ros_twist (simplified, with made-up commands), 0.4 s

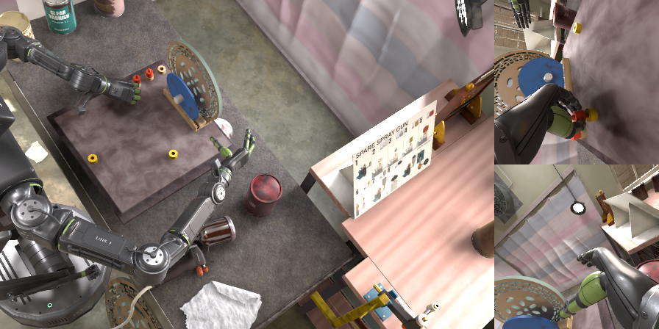R 663 -250 1073, 39 89 -24, 92 -38 9, 96, tips 15 -12 123, 21 106 124, 4 106 125, -13 107 122, -28 104 102. L 517 136 919, 50 34 -80, -55 83 1, 20, tips 15 -30 125, 21 -64 125, 4 -66 126, -12 -60 122, -28 -61 109. Base. Camera 39 -782 2452, 39 27 -88, 79 -59 17

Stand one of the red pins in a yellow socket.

right_twist: {linear: {x: 0.000, y: 0.000, z: 0.000}, angular: {x: 0.00, y: 0.00, z: 0.00}}
right_gripper: {position: 0.096}
right_thumb: {thumb_x: 0.000, thumb_y: 0.000, thumb_z: 0.000}
right_index: {index_x: 0.000, index_y: 0.000, index_z: 0.000}
right_middle: {middle_x: 0.000, middle_y: 0.000, middle_z: 0.000}
right_ring: {ring_x: 0.000, ring_y: 0.000, ring_z: 0.000}
right_little: {little_x: 0.000, little_y: 0.000, little_z: 0.000}
left_twist: {linear: {x: 0.000, y: 0.000, z: -0.028}, angular: {x: 0.00, y: 0.00, z: 0.00}}
left_gripper: {position: 0.005}
left_thumb: {thumb_x: 0.000, thumb_y: -0.002, thumb_z: 0.000}
left_index: {index_x: 0.000, index_y: 0.000, index_z: 0.000}
left_middle: {middle_x: -0.001, middle_y: -0.003, middle_z: 0.001}
left_ring: {ring_x: 0.000, ring_y: 0.000, ring_z: 0.000}
left_little: {little_x: 0.000, little_y: 0.000, little_z: 0.000}
cmd_vel: {linear: {x: 0.000, y: 0.000}, angular: {z: 0.000}}
